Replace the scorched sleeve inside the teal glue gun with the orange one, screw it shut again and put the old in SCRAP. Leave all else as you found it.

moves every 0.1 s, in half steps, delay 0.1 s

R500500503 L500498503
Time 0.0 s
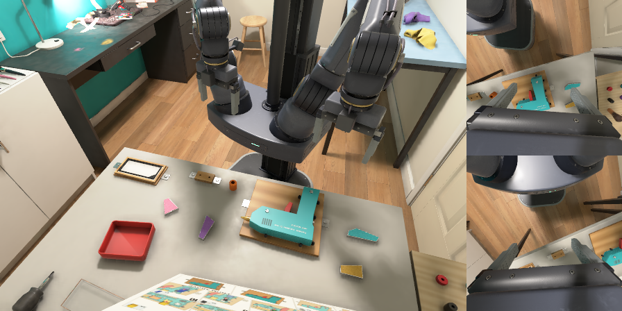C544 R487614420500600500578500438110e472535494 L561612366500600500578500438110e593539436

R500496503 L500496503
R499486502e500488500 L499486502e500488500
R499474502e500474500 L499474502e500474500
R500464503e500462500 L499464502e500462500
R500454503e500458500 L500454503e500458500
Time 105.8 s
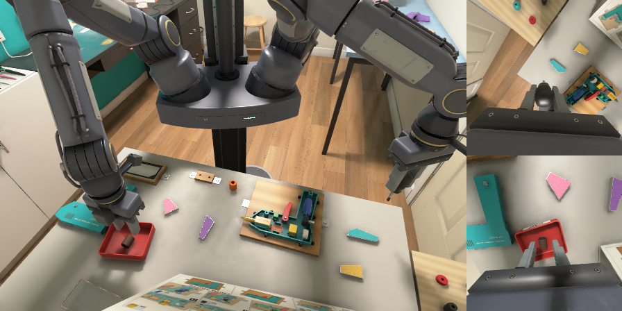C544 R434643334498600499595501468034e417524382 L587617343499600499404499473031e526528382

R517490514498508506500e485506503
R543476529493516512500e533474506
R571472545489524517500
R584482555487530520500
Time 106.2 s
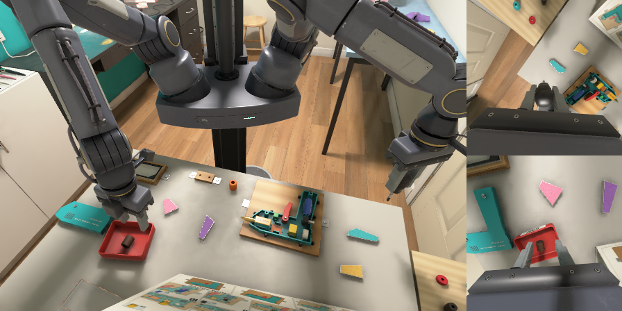C544 R440640337493600496592505461045e414524383 L587617343499600499404499473031e526528382

R588488559486532522500
R590490560484532520500
R590490560481532521500e622484509
R592490561481534521500e626492514
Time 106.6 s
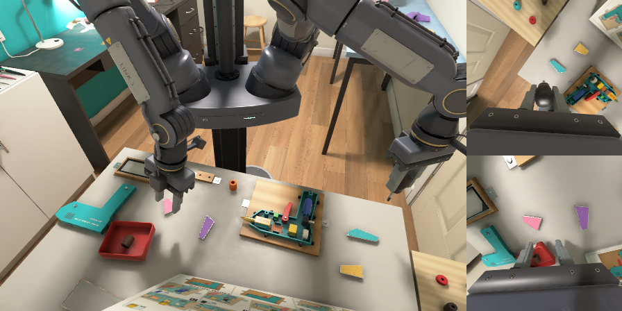C544 R456638347478597490581513443045e438516384 L587617343499600499404499473031e526528382

R590490560480534520500e625498522
R590490560478532518500e623504530
R592488561475530519500e621512536
R592488561474530517500
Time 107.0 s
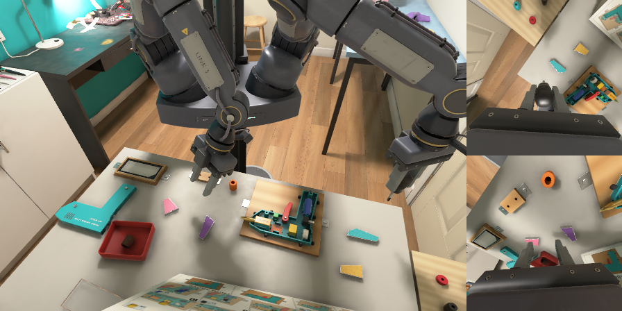C544 R478636361459590483561513422045e464515389 L587617343499600499404499473031e526528382

R592488561475528516500
R588490559475528516500
R571490548477522513500e574532535
R550494534484514508500e541528512
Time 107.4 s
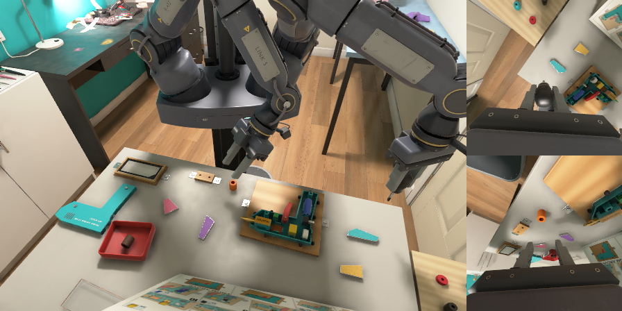C544 R497633373444580477543504410045e488519399 L588617343499600499404498473031e526528382

R525496520492508504500e518518499
R507498508496504502500e505508497
hold
hold
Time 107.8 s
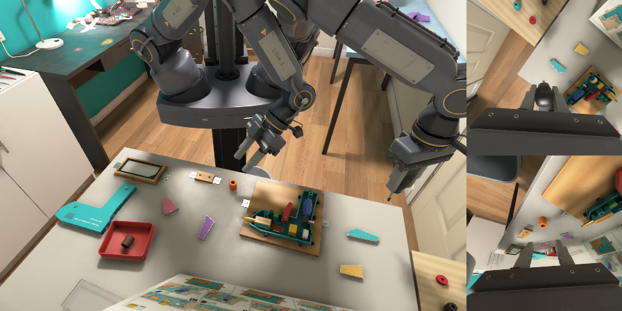C544 R502633376440576475538500408045e494523400 L587617343499600499404498473031e526528381

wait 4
R497498500
hold
hold
hold
R494508501500500500493
R492520501
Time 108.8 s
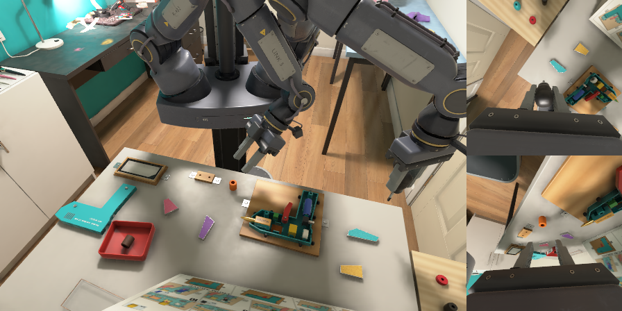C544 R502633376440576475538500408045e493523400 L588617343499600499404498473031e526528382

R487540500
R484556498
R482562496500500500496
R485558496
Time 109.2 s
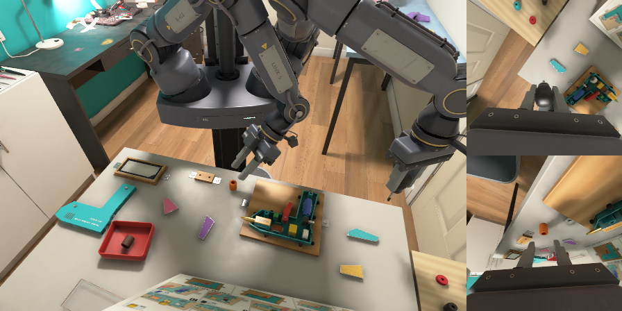C544 R499640376440576476538500408038e496528398 L588617343499600499404498473031e526528382

R488550499
R494538501
R496526502e517514508
R497514500e516508512
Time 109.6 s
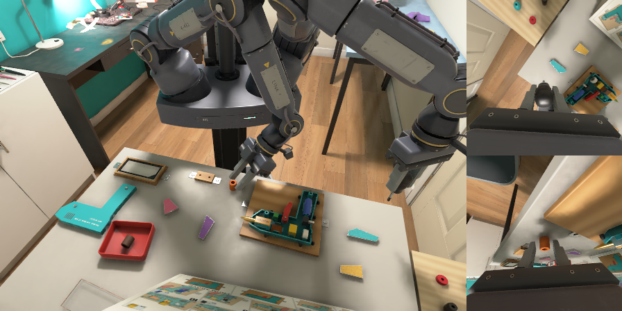C544 R497652375440576476538500408035e500535396 L588617343499600499404498473031e526528382

hold
hold
R499500502
R499500502500500497493
hold
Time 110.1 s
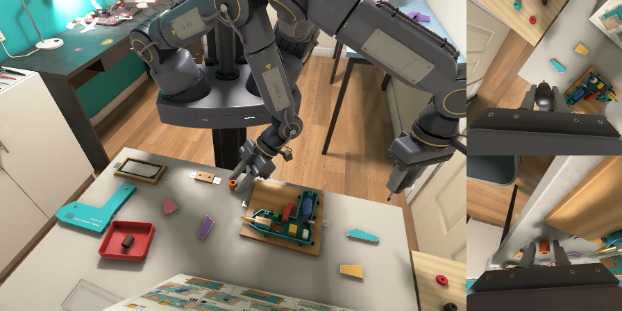C544 R497653375440576476538500408035e502536398 L588617343499600499404498473031e526528381

R499498502500500500500
hold
R499498502500500500493
R498498503500500500493
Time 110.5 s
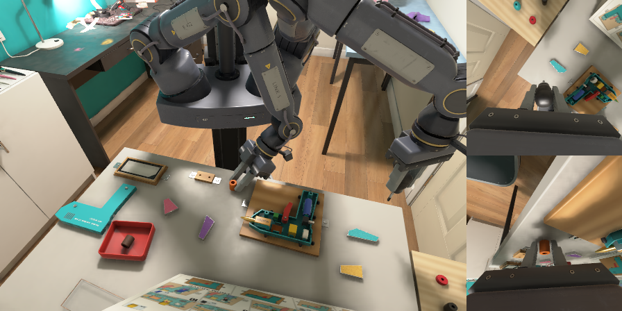C544 R497653375441577476538500408028e502536398 L588617343499600499404498473031e526528381

R498498503500500500493
R499500502500500500493
hold
hold
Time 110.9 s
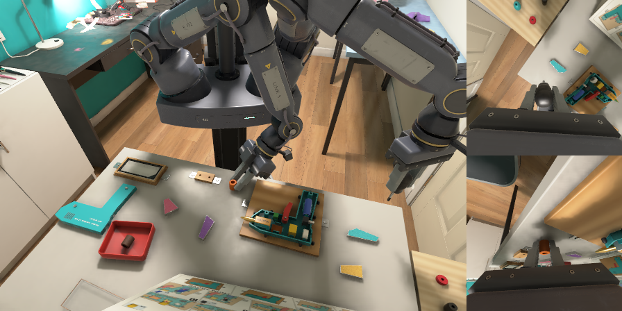C544 R497653375440577476538500408021e502536398 L588617343499600499404498473031e526528381

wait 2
R499490502
R499478502
R500462500500500497500
R501450496498502493500
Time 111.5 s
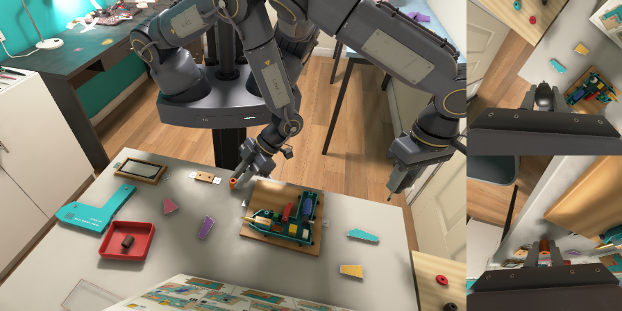C544 R497651375441577476538500408021e502535398 L588617343499600499404498473031e526528381

R507448488496504482500
R516452477495508468500e460436519
R526466464493512451500e461436530
R533476455491516440500e462442529
